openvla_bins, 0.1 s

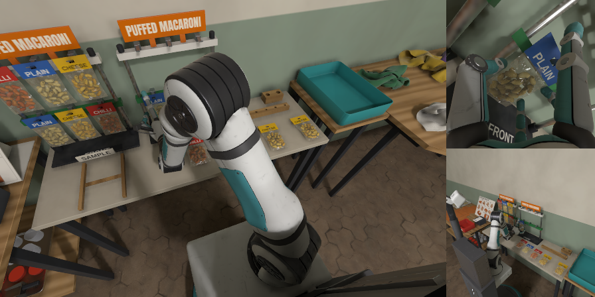R -252 -146 797, -33 -75 58, 94 -26 20, 83, tips 0 -50 146, 101 -32 139, 29 40 147, -29 40 146, -104 -34 137. Base. Camera 680, 0 -61 -79

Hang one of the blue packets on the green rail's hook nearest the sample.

127 128 131 128 128 128 136 128 128 128 128 128 128 129 128 128 128 128 128 128 128 128 128 128 128
